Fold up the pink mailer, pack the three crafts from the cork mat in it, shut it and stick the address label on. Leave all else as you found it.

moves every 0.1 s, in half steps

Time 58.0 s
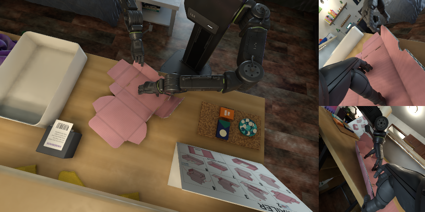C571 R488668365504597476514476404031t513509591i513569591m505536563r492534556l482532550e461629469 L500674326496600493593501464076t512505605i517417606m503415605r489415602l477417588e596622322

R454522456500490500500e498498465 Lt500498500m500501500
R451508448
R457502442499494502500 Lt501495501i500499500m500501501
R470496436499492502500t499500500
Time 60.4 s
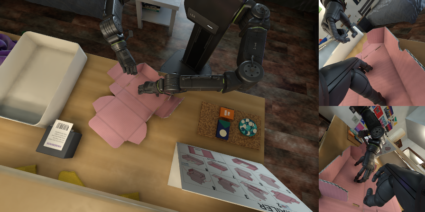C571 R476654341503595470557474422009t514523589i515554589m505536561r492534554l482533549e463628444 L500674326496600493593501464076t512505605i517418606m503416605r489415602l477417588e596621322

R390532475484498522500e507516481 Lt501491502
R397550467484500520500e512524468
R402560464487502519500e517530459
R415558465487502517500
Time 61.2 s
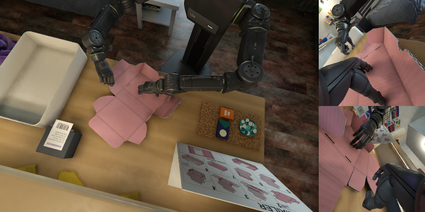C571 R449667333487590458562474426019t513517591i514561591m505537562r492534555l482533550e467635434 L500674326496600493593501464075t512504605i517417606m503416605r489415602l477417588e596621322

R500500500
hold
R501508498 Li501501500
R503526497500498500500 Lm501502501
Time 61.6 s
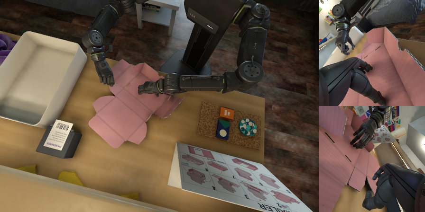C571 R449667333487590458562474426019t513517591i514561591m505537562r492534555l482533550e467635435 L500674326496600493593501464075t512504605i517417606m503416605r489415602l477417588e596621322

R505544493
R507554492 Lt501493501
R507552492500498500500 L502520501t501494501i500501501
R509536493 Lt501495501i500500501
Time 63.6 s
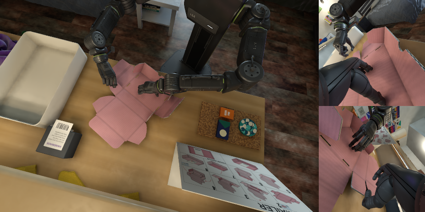C571 R452666330487590458563474427018t515518590i514561591m505537562r492534555l482533550e468634433 L500674326496600493593501464074t512505605i517419607m503416605r489415602l477417588e596621322

R476572506t499499500
R499558491 Lt501493502i500499500
R515530482 Lt501495501i500498499m500501500
R527502474 Lt501496501m500500501
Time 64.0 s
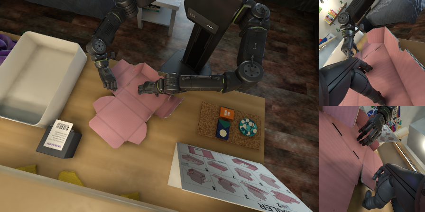C571 R451676330488590458563474427019t514517590i514561591m505537562r492534555l482533550e470639431 L500674326496600493593501464074t512504605i517418606m503416604r489415602l477417588e596621322

R531482473 Lt501495501m501501501
R532466476e500478489 Lt501494501i501500500
R534458478 Lt501493501
R536454477
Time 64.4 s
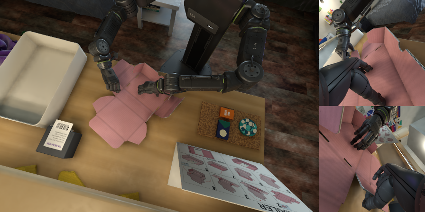C571 R456670326487590458563474426019t514517590i514562591m505537562r492534555l482533550e470636429 L500674326496600493593501464075t512505605i517419606m503416605r489415602l477417588e596621322

R543458471 Lt501495501i500498500
R548468467t499500500 Lt501496501
R550484461 Lt501497501i501498499m500500501
R551498459 Lt501498501i501498500
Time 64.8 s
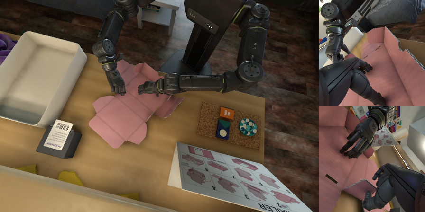C571 R464665320487590458563474427020t514516591i514562591m505537562r492534555l482533550e471634426 L500674326496600493593501464076t512505605i517417606m503416605r489415602l477417588e596621322

R547512460 Lt501499500
R541526464
R533534469t500501500
R526538475 Li500498499
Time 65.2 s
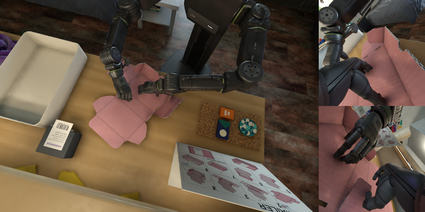C571 R471669314487590458563474427020t513517591i514562591m505537562r492534555l482533550e475635420 L500674326496600493593501464076t512505604i517417606m503416605r489415602l477417588e596621322

R517536483
Rt501501500 Lt501499501
R497502501
R484468515e485482518 Lt501500500
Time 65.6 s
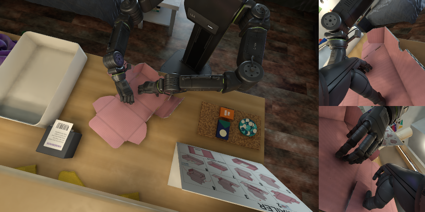C571 R472672312487590458563474427019t514518590i514562591m505537562r492534555l482533550e477637418 L500674326496600493593501464076t512505605i517416605m503416605r489415602l477417588e596621322

R472440535e468466535
R463420555e457460554
R457424578t500499500e450466573
R455452601e448482596
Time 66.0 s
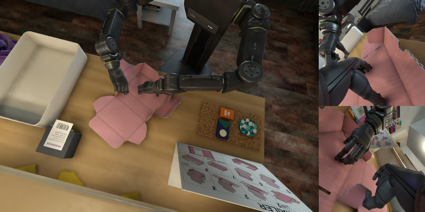C571 R466660322487589457563474426019t514517590i514562591m505537562r492534555l482533550e470631427 L500674326496600493593501464077t512506604i517416605m503416605r489415602l477417588e596621322

R452482619e451498616
R453502630e458508625
R452512631503494497500e469508619
R455520624510486491500
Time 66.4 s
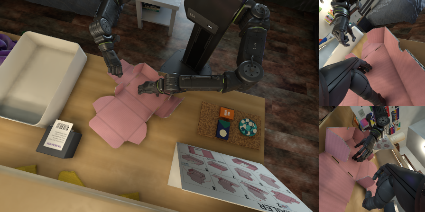C571 R459659341487589457563474427019t514517590i514562591m505537562r492534555l482533550e463631447 L500674326496600493593501464077t512506604i517416605m503416605r489415602l477417588e596621322

R461528612516478485500
R469534595523470479500
R476538577523468479500
R484546556520472480500
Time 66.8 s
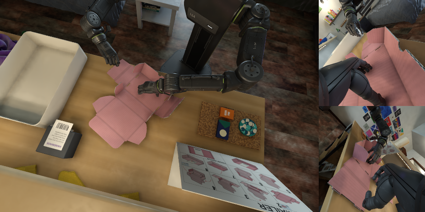C571 R453665360504594467572474435019t514517590i514562591m505537562r492534555l482533550e462633455 L500674326496600493593501464077t511506604i517416605m503416604r489415602l477417588e596621322

R491554537516480487500
R500564517510488491500
R505562504
R508546496
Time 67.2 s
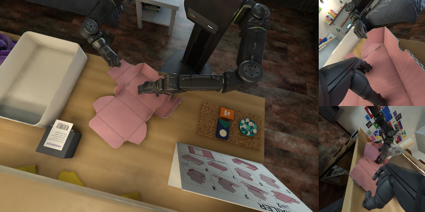C571 R453675364512596473575474439019t514517590i514562591m505537562r492534555l482533550e463637453 L500674326496600493593501464077t512506604i517416605m503416604r489415602l477417588e596621322

R509524493
R509510493
R509504493
R509504493
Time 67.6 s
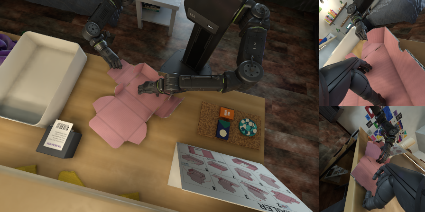C571 R455677363511596473575474439019t513517590i514562591m505537562r492534555l482533550e463638452 L500674326496600493593501464077t511506604i517416605m503416604r489415602l477417588e596621322

R507500492
R507494494
R507486494500500500500
R507478494
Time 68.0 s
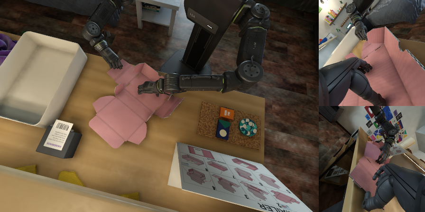C571 R455676362511596473575474439021t514515591i514562591m505537562r492534555l482533550e463638452 L500674326496600493593501464077t511506604i517416605m503417604r489415602l477417588e596622322

R508470495t500502499e496482501
R512466491t500503499
R516464487
R519466483t500504498
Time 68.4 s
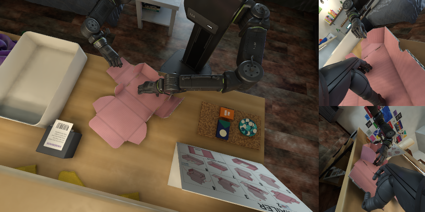C571 R456670361511596473575474439022t514514591i514562591m505537562r492534555l482533550e462635452 L500674326496600493593501464077t511506604i517416605m503417604r489415602l477417588e596622322

R524468481t500505498
R527474478t499506498
R530478477
R530484475t500506499
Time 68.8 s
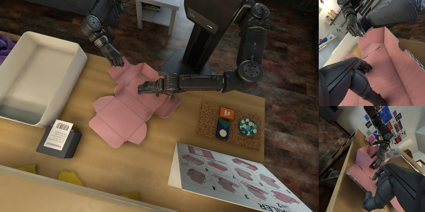C571 R460665359511596473575474439020t513516589i514562591m505537562r492534555l482533550e462633451 L500674326496600493593501464077t511506604i517416605m503417604r489415602l477417588e596622322

R524488481
R510488491
R496476499499500504500t500498502i499505500
R491452497498502516500t500490505i499511503
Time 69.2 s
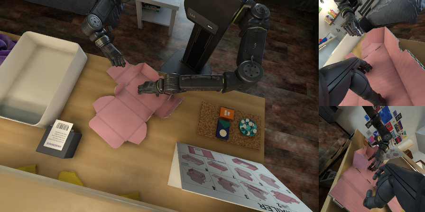C571 R461662357510596473575475439020t513518590i513564592m505537562r492534555l482533550e462632450 L500674326496600493593501464077t512506604i517416605m503417604r489415602l477417588e596621322

R495434483498504529500t500494501i500504500
R515430459496506539500t500492502i500505502e498446482
R528440446495504537500t500490506i500508507
R527462456496502524500t500487512i500514513
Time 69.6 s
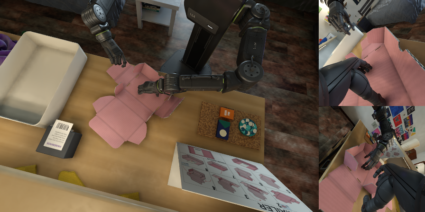C571 R462651351489595471577490437037t513506596i513575598m505537562r492534555l482533550e462625447 L500674326496600493593501464077t512506604i517416605m503416604r489415602l477417588e596621322

Rt500485511i500511510
Rt502490506
Rt500496501i500502500
Rt499498500
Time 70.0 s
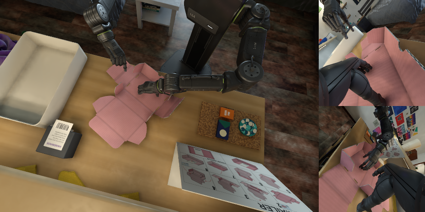C571 R463649349487595470577491437053t514494604i513584605m505537562r492534555l482533550e462623446 L500674326496600493593501464077t512506604i517416605m503416604r489415602l477417588e596621322

R506498489499500504500
R522488468498502512500
R534482455496502518500
R528484463
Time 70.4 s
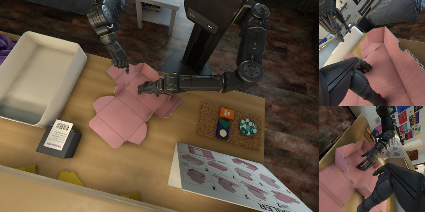C571 R466648345482594470577494437056t512493604i513585605m505537562r492534555l482533550e463622443 L500674326496600493593501464077t512506604i517416605m503417604r489415602l477417588e596621322

R514492480497500508500
hold
hold
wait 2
Ri501501500m499500507r500499502
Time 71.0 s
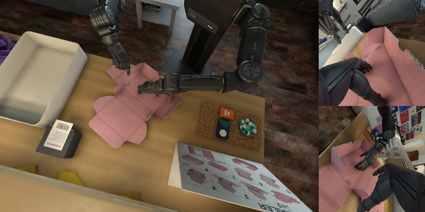C571 R467647343479593468577496437056t512493604i513585605m505536562r492534555l482533550e463621441 L500674326496600493593501464077t512506604i517416605m503416604r489415602l477417588e596621322

Rt500499500i503502500m499505523r500498515l501497507
Rt500497499i504503499m498527538r498515539l500505528
Ri504503499m499545534r497548544l496529540
Rm502546519r497552530l492554528
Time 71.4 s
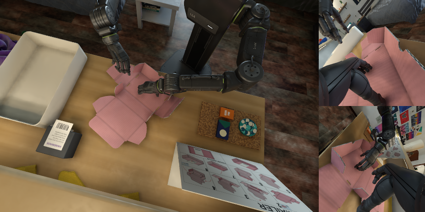C571 R467647343479593468577496437075t512490603i517586605m504569604r489560602l481547587e463621441 L500674326496600493593501464077t512506604i517416605m503416604r489415602l477417588e596621322

Ri501503499m499525505r500540508l495548508
Rm499514500r501518498
Rr501509498l500510495
Rr500504499
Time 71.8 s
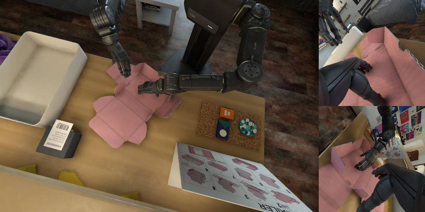C571 R467647343479593468577496437081t512490603i518588605m503589605r490589602l477584588e463621441 L500674326496600493593501464077t512506604i517416605m503416604r489415602l477417588e596621322

Rm500501500
Rt500504501i500499500m500499500r500499500l500498501
R497508490t500511501i500493501m500493500r500493500l500493504
R491516478t500516501i500488500m500488500r500488500l500490505
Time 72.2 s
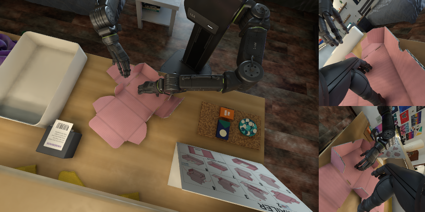C571 R467647343479593468577496437079t512494604i517584606m503588605r490587602l477583589e463621441 L500674326496600493593501464077t512506604i517416605m503416604r489415602l477417588e596621322

R487526465t500513500m500488500r500488500l500489503
R483528460t500511500m500488500r500488500l500489502
R485530460t500512500i500494499m500488500r500488500l500489500
R486530463t500514500i500489500m500488500r500488500
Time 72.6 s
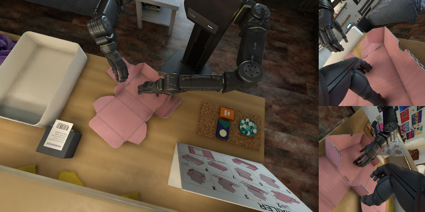C571 R464652336479593469577496437046t512513605i517572605m503570605r490569602l477565593e466623434 L500674326496600493593501464077t512506604i517416605m503416604r489415602l477417588e596621322

R490534469t500512500i500487500m500488500r500488500
R494536476t500510500i500488500m500488500r500488500l500495499
R497538484t500503500i500489500m500489500r500495500l500496500
R500540489t500503500i500495500m500494500r500495500l500495500
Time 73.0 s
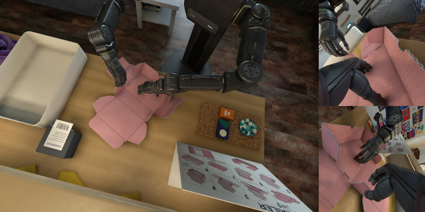C571 R463658332479593469577496437021t512523605i517557605m503555606r490558602l477560592e468626430 L500674326496600493593501464077t512506604i517416605m503416604r489415602l477417588e596621322

R501540492t500502500i500495500m500497500r500496500l500495500
R501540492t501504499i500499499m500499499e505514491
R500530494t501500500i500499500m500499500r500499500l500499500e503506491
Rt500501500i500499500l500499500
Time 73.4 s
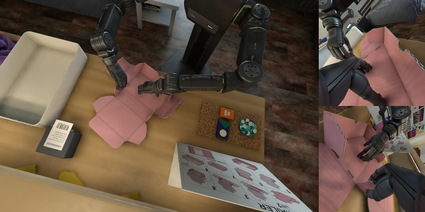C571 R463664331479593468577496437016t513526604i517554605m503554605r490554602l477556592e469628429 L500674326496600493593501464077t512506604i517415605m503416604r489415602l477417588e596621322

Rt500499500
Ri500500501m500499500r500498500
Rt500505500i500496500m500494500r500494500l500495500
Rt500504500i500495500l500495500
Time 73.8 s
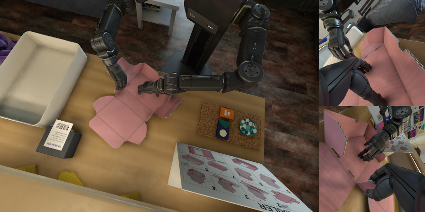C571 R463665330479593468577496437012t513527604i517552606m503550606r490551603l477553592e469628429 L500674326496600493593501464077t512506604i517415605m503416604r489415602l477417588e596621322

Rt500504500i500494499m500494499r500494500l500495500
Rt500504500i500495500m500494500r500494500l500494500
Rt500504500i500495500m500495500r500494500l500494500
Rt500504500i500496500m500495500l500495500
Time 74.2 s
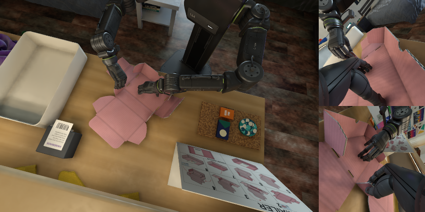C571 R463665330479593468577496437002t513531605i517546605m503544606r490544603l476546592e469628429 L500674326496600493593501464077t512506604i517415605m503416604r489415602l477417588e596621322

Rt500501500i500496500m500499499r500496499l501496500
Rt500508497i500497498m500498498r500496499l501496500
Rt501515494i500494497m500497498
Rt502518492i499493496m501495498
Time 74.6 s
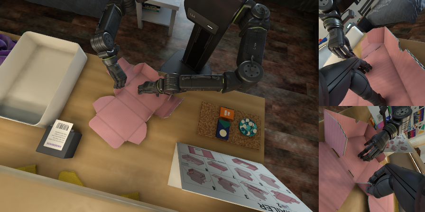C571 R463665330479593468577496437000t513532604i518544605m503544605r489542603l477542592e469628429 L500674326496600493593501464077t512506604i517416605m503416604r489415602l477417588e596621322

Rt502517493r501497498
Rr501496498l500499500
Ri500493497
Rr500497499
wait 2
R510500508
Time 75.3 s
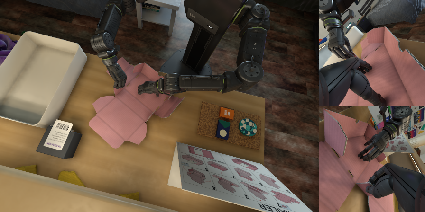C571 R463665330479593468578496437000t513532604i517544604m504543605r489542603l477541592e469628429 L500674326496600493593501464077t512506604i517415605m503416604r489415602l477417588e596621322

R524498517r501496498
R535500528
R540506532
R536516535
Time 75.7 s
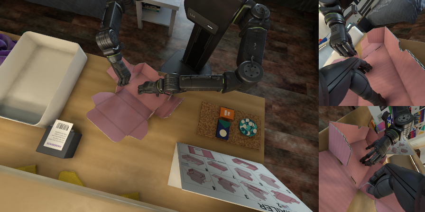C571 R468664334478592468577496437000t510532604i517543604m504543605r489543602l477541592e466628433 L500674326496600493593501464077t512506604i517416605m503416604r489415602l477417588e596621322

R533524533t505518493i500495498
R528534534
R525542530t508519493i500497499l502497499
R519544524t509519493
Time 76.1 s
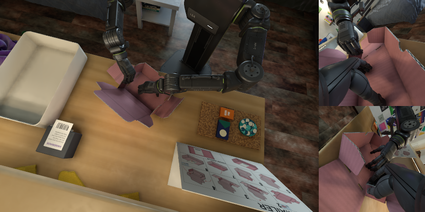C571 R472668339478592467578496437000t508531604i518542604m504542605r489542602l477542593e464630439 L500674326496600493593501464078t511506604i517415605m503416604r489415602l477417588e596621322

R512544515500502500500 Lt501497501m500502501r500507500l500504502
R505542508499502502500t510519493l500497499 L504502499501496498500t501489502i500504502m500505501
R502542505497502501500i499496498 L506478500502490501500t502477502i500510503m500508501
R501534504 L511452506502480505500t503466500i500517503m501512501e528460493
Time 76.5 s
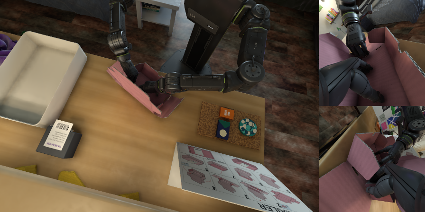C571 R475674341477591466578497437000t512533604i517544605m504543605r489542602l477541592e464633442 L501673326496600494594501467059t512493606i517421607m503422605r489422602l477421590e597621322

Ri499495498l499498499 L515430512503468510500t503471498
Rt502517493i500493497r501498499l500499499 L519422518503460514500t502482496i500511499m500506499r500502500l500502501
L520424520503456516500t499513499i501502497m500506500r500510500l500510502
L519434528503454516500
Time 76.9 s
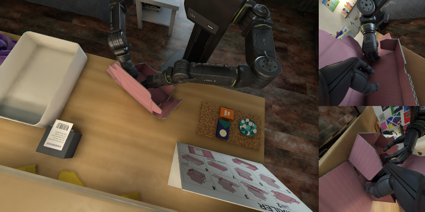C571 R475674341477591465577496437000t511533604i517544604m504543605r490542602l477541592e464633442 L504660328490599493599510489033t513478604i517434606m504431605r489428602l477427592e604611321

L519448541505454515500l500506500
L519466558505454515500
L518482573505454515500
R499516504 L518492583505454515500
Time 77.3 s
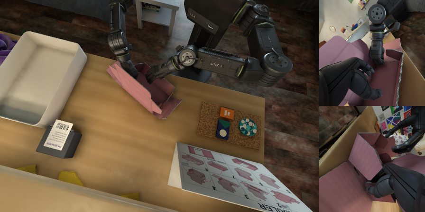C571 R475674341477591465577496437000t511533604i517544604m504543605r490542602l477541592e464633442 L507654338483598492597518516044t512489604i518432605m504432605r489431602l477430591e608606321

L517500587507454515500e473504505
Rt504517493m500495498r500498499 L510520572506464513500e467518503
L502550548504476508500e463532503
Re501498498 L489560517503488503500
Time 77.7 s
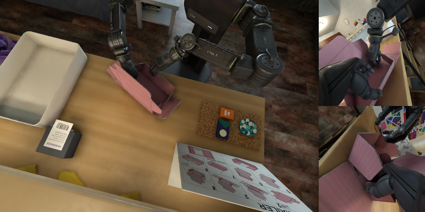C571 R475674341477591465577496437000t511533604i517544604m504543605r489542602l477541592e464634442 L509659350478597491590524536044t512489604i518432605m504432605r489432602l477430591e603609321

L480550491
L472524473
L471508464
L469498463
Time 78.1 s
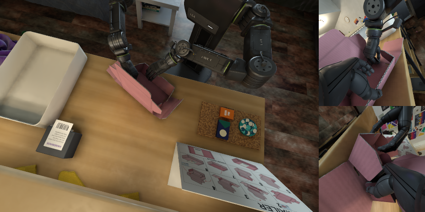C571 R475674341477591465577496437000t511533604i517544604m504543605r489542602l477541592e464633442 L504664345478597491590524537045t512490604i518432605m504432605r489432602l477430591e600613322

R499516504502500501500 L467494462
R499516504495500507500 L475494470t500499500
R500518506486502514500
R502518507478502520500 Lt499496500
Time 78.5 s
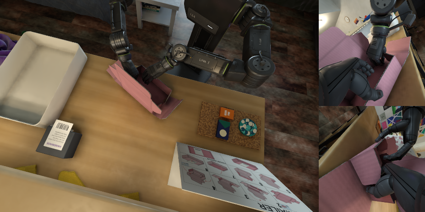C571 R475674341472588461577496437000t511533604i518544604m504543605r489542602l477541592e464633444 L500663341478597491590523537047t513491604i518432605m504432605r489432602l477430591e599612322

R501520509473502522500 Lt499496500
R502520507472502524500 Lt499496500
R500522506472502524500 Lt499498500i500501500m500501500r500501500l500502500
R500520506479500518500 L504478499t499499500i500505500m500505500r500505500l500505500
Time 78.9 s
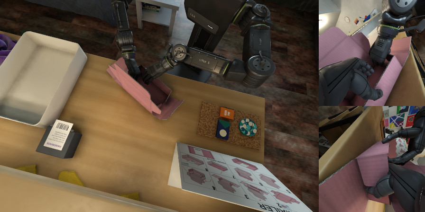C571 R475674341461575447577496436000t511532604i518543604m504543606r489542602l476542592e463635450 L500663341478597491590524537045t514491604i518433605m504433605r489432602l477431591e599612322

R501518504488500510500 L514450497t499500500
R499518504 L535428481497506503500t499493500i500502500m500501500r500505500l500504500e548458496
L561428463492514504500t500483498i499505499m500501499e586458493
L583442441488522504500t502472493i499512497m500506498r500501500l500500501
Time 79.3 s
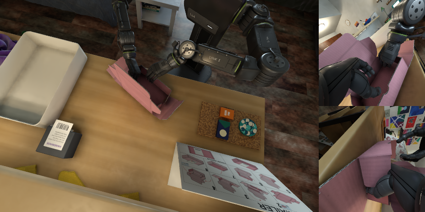C571 R475674341459573445577496437000t511532604i518543604m504543605r489542602l476542592e463635451 L507652337476597489591526532030t513480604i517439605m504437605r489438602l477436591e606607321

L595456426486526503500t500501500i500500501m500501500l500499500
L600466419485530505500t499509502i500496501
L600470417485530505500
L601472416485530505500i500498500e628502523
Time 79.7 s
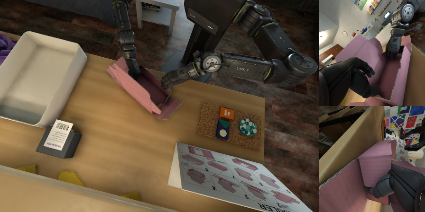C571 R475674341459573446577496437000t511532604i518543604m504543605r489542602l476542592e463636451 L524645323471595486594531514033t512483605i517438605m504437605r489437602l476435591e630606321

L598474412485530507500e615506529
L586492406484532509500
L567514397482532515500
L547534396481528517500
